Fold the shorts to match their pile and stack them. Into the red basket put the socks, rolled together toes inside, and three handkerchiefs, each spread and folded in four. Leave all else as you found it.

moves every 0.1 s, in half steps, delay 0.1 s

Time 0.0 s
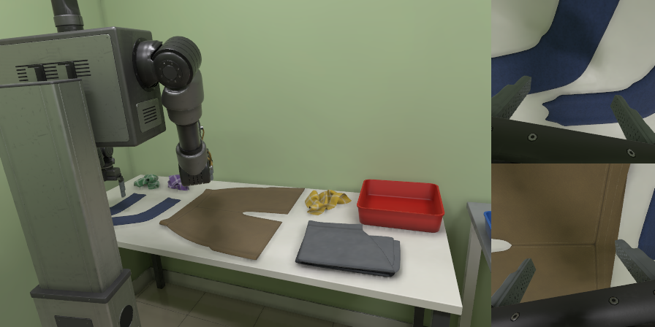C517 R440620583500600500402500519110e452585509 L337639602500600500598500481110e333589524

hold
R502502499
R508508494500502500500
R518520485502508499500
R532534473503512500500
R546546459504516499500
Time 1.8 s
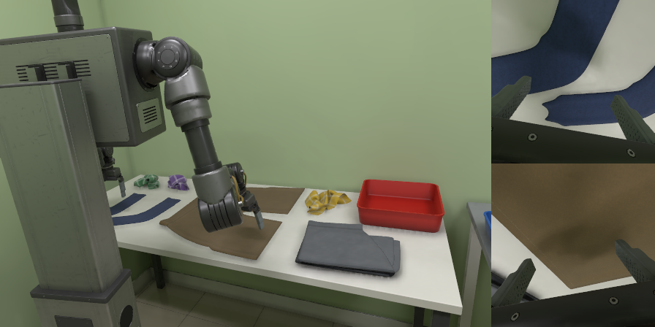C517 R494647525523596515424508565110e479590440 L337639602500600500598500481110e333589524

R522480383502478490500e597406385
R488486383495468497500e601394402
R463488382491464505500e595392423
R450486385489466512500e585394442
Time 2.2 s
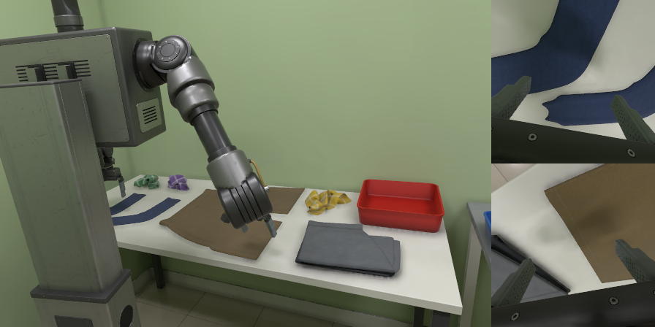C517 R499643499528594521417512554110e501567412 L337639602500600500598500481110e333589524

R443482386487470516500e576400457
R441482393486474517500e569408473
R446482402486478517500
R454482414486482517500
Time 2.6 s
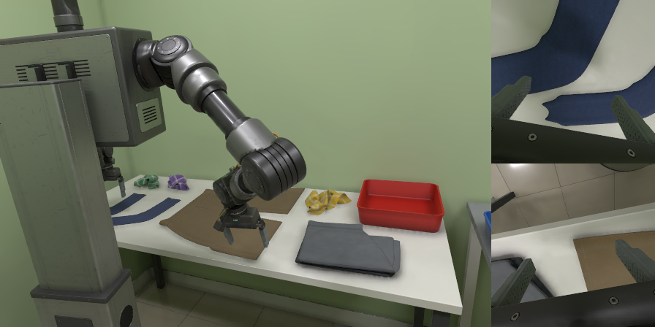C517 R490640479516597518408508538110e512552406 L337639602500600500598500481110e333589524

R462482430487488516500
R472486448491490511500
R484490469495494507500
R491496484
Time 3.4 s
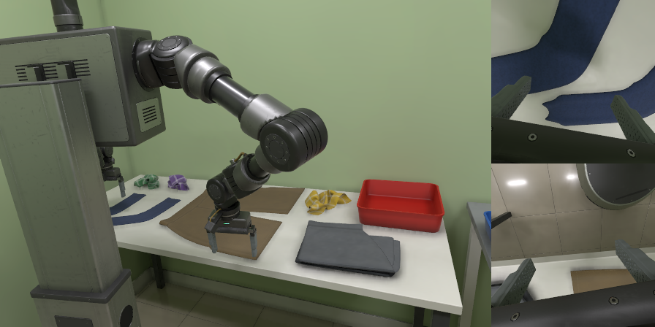C517 R482636463503599510404500527110e521540406 L337639602500600500598500481110e333589524

B503500498
B512500492
B527500483
B541499474
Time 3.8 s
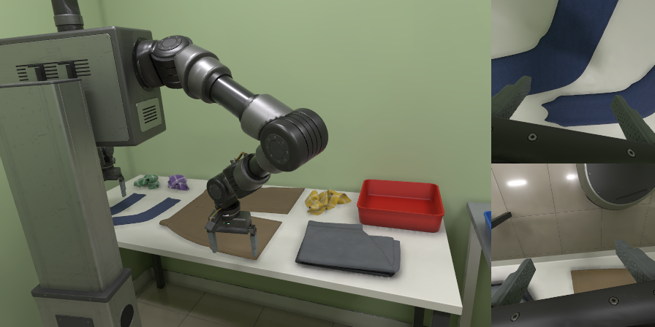C517 R482635463503599510404500528110e521540407 L338638603500600500598500480110e334589526

B553498467
R504502507 L505504509 B559498463
B562498462
R499500496 B560498462
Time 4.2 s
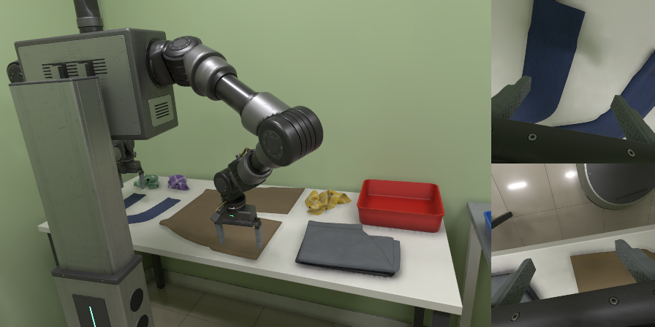C517 R487636476504599510407500536110e520540415 L356639628500600500596500471110e345589551

L500498497 B554498466
B545499472
B532499481
L496498495 B517500490
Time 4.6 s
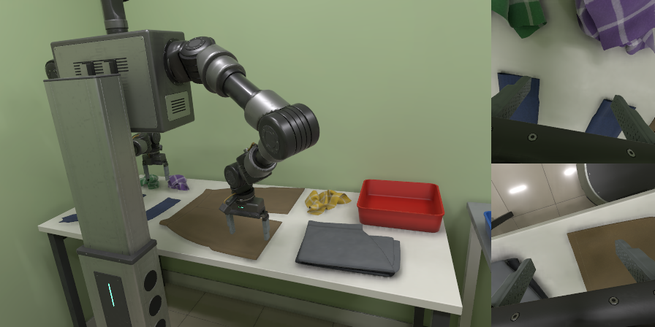C517 R493636488505599509411500545110e520540424 L379639653500600500592500462110e359589577

hold
R498498494
hold
hold
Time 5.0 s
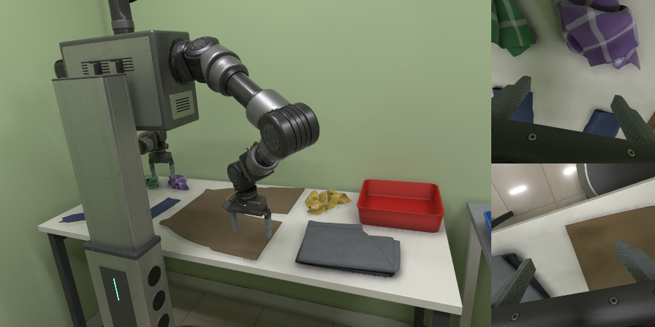C517 R494636490505599509412500547110e521540426 L382639656500600500592500460110e362589582

hold
hold
L499498498
R497500497
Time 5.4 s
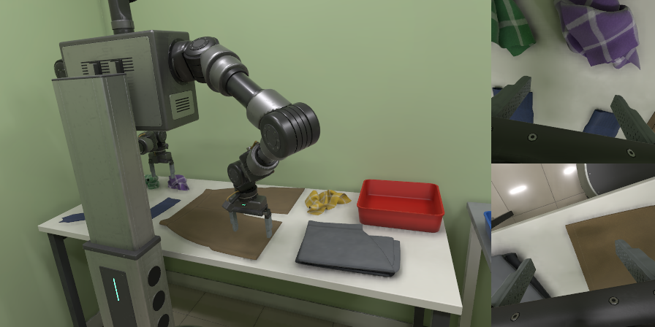C517 R495636491505599509412500547110e521540426 L383639657500600500592500460110e362589581

hold
hold
R518500543503500500460 L517502496503500497460
R534500581506498498460 L532500489506500498460
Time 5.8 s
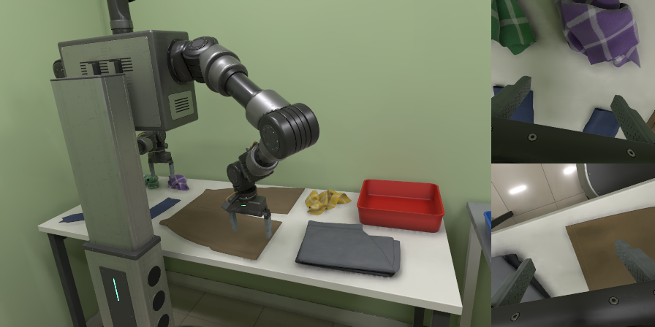C517 R494636490505599509412500547110e523541428 L383639656500600500592500460110e362589581

R549500605507498496460 L541502484507500496460
R549502602507498496460 L542502485509500498460
R549500602507498496500 L540502482509500495468
R548500604507498496500 L538500483509500495500
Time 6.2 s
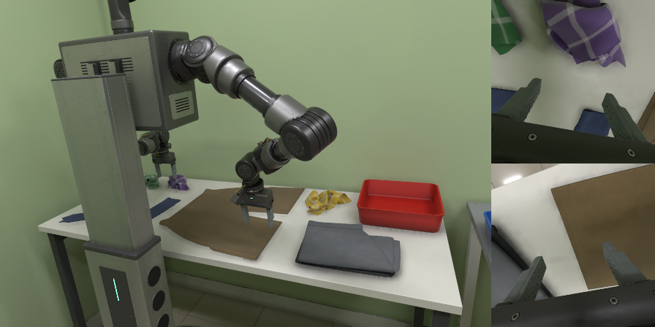C517 R502636508507599514411500546071e535547444 L390639654502600505592500460077e363590578

R545498603507498496500 L538500483509500495500
R545500603507498496500 L541500484507500496500
R548500604507498496500 L541500484507500496500
R548502604507498496500 L540500485507500496500
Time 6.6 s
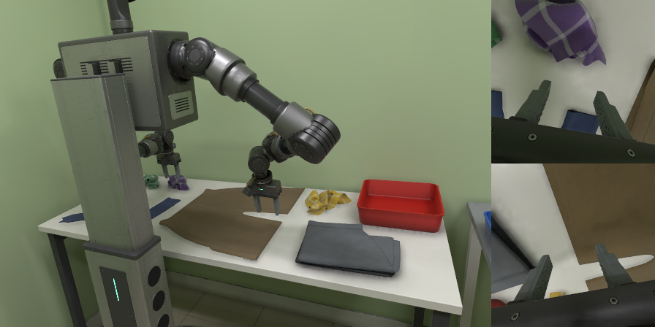C517 R512636531510597520410500544060e541557465 L399639650505599511592500460059e364592573

R545500603507498496500 L538502483509500495500
R543500605507498496500 L538500483509500495500
R545498603507498496500 L541500484509500495500
R546498605509498495500 L541500484507500496500
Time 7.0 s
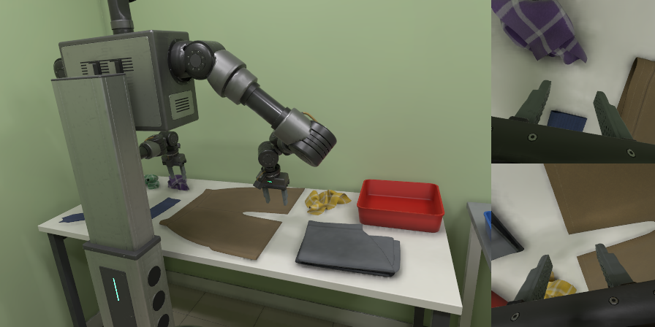C517 R521636552512596525410500543060e541563479 L406639647507598517592500460059e363592571

R546500605509498495500 L541502484507500496500
R546500605509498495500 L541500484509500495500
R546498602509500495500 L540500485509500495500
R545498603509500495500 L538500483509502495500
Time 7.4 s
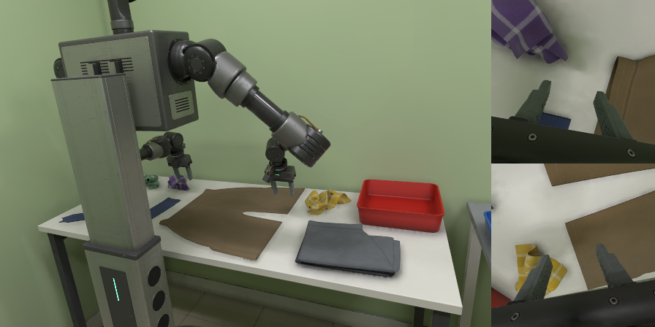C517 R531636572514594531409500542060e540566492 L415639644510597523592500461059e361593570

R546498605509498495500 L538500483509500495500
R545500603507498496500 L540500482507500496500
R546498605509498495500 L541500484507500496500
R546500605510498497500 L541500484509500498500
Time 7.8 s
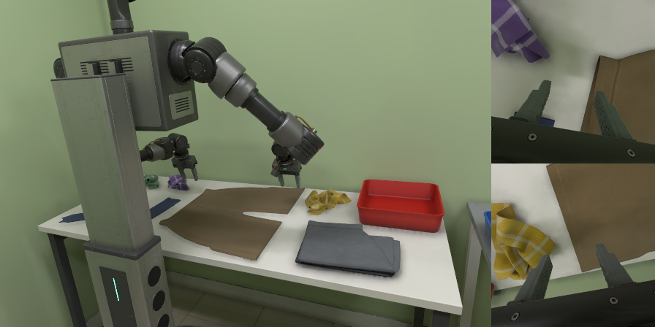C517 R538636590516592535409500541060e539568503 L421639641512595528592500461059e360593571

R546500602509498495500 L540500485509500495500
R544498596509498495500 L538500486509500495500
R527498563 L525500489
R512498527
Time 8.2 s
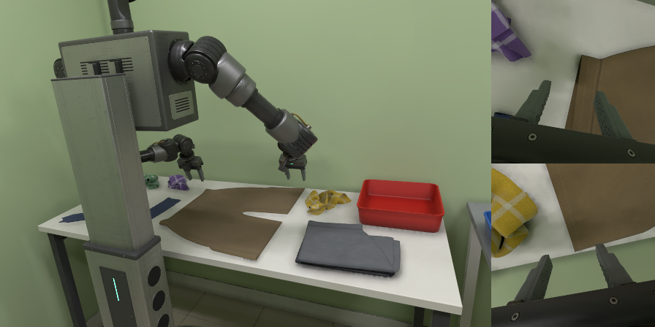C517 R548636613518589541408500540060e536566521 L430639638515593534592500461059e359592574

R501500502
hold
hold
hold
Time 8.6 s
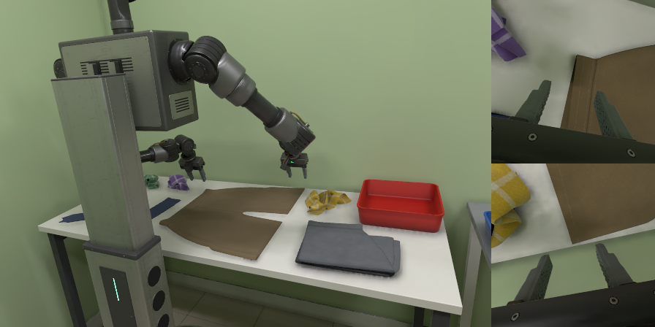C517 R549636614518589542408500540060e536566521 L431639637515593534592500461059e359592574

R506530532503500500500 L520524520
R513558562506500498500 L541548539
R516578581507500496500 L555562550
R517574580 L551562548
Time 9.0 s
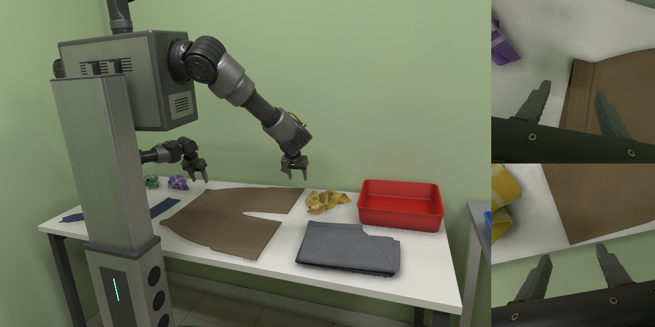C517 R550643621518588544408500539060e531567531 L436645642515593534592500461059e368590577

R512556555505500496500 L533548533
R506534526 L513532515
R502522506 L500522503
R500520503 L501522502
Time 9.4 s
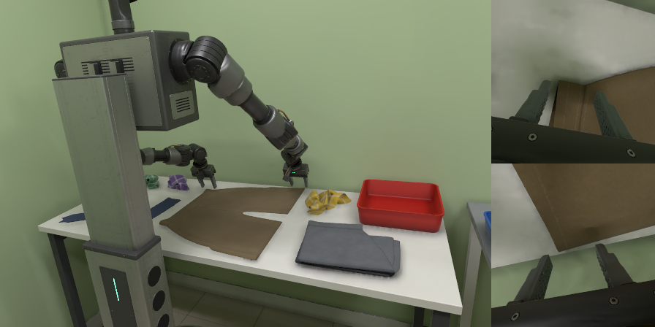C517 R553654631520587546408500539060e523566544 L441654648515593534592500461059e374587580

R502526506 L503524503
R504526507 L502524506
R502516506 L501516504
hold
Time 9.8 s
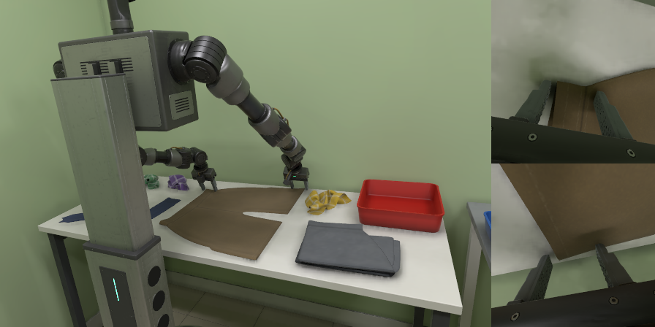C517 R553658632520587546408500539060e519564549 L442658648515593534592500461059e376587581

hold
hold
hold
R493504501498500501486 L505508496500502503486
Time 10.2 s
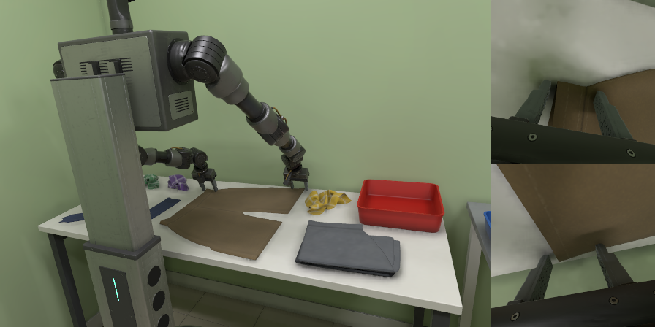C517 R553658632520586547408500539060e519564551 L442658648516593534592499461059e376586581

R490504503 L509508495
R490506503 L509508495
R498504501499502498500
hold
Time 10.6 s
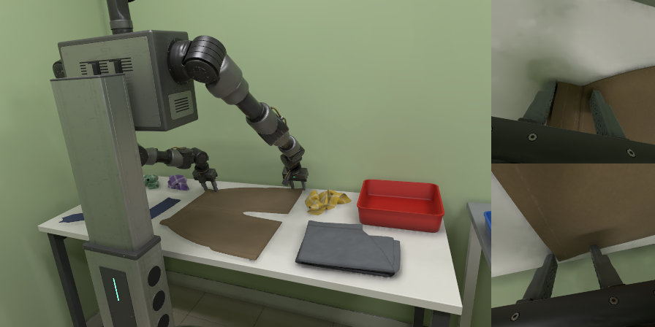C517 R552658632519586546408499539046e518564551 L444658648516593534592499460046e377586581

L497508500
hold
hold
hold
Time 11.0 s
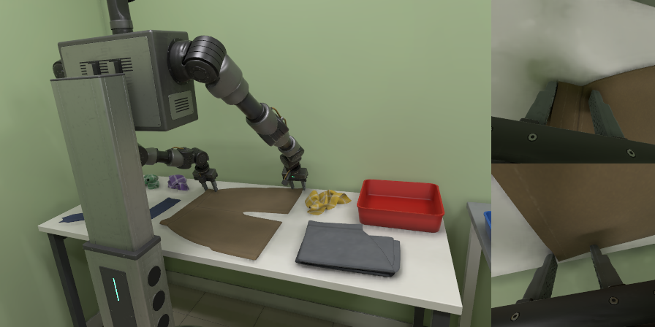C517 R552658632520586546408500540046e518564550 L444658648516593534592499460046e377586581

R493506504500500500490 L505508496500498503490
R487506506500500500490 L509508495500500503490
R487504506498500501490 L509508495498500501490
R496504501497500500494
L499508498500500503495
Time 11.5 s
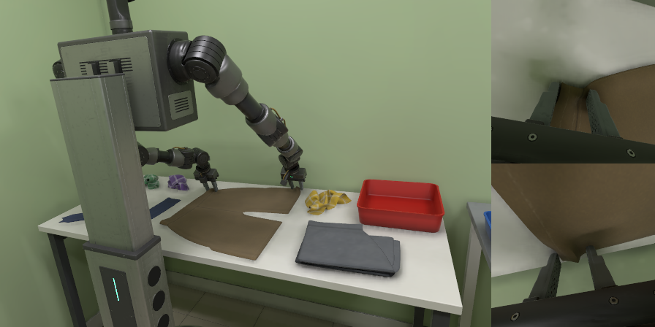C517 R550658633520586546408499540035e518564551 L445658647516593534592499460035e379586581

hold
hold
L496508501
hold
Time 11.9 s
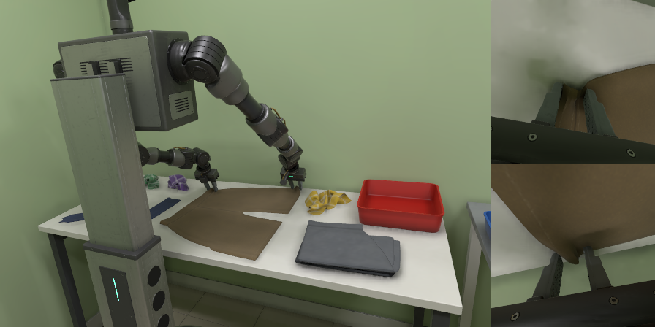C517 R550658633520587546408500540030e518565550 L445658647515593534592500460031e379586581

hold
R496506501500500500490 L502508499498500501490
R490506503500500500490 L506508495498500501490
R490504503500500500490 L506508495501500502490
R496504501497500500490 L503508497501500502490
R502506499497500500497
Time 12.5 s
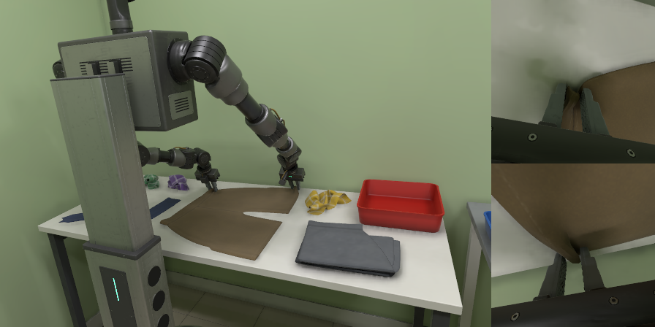C517 R548658634520586546408500540020e517565550 L446658646516593534592499460021e380586581

R502506499499500498503
R500504500500500500500
hold
hold
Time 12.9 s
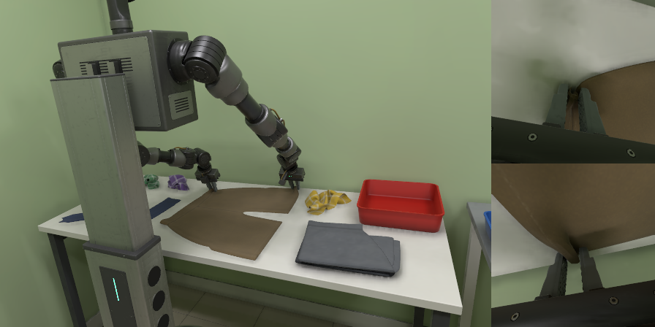C517 R548658634520586546408500540018e517565550 L447658646516592535592499460016e380586581

L496508501498500501503
hold
hold
L498508501500500503497
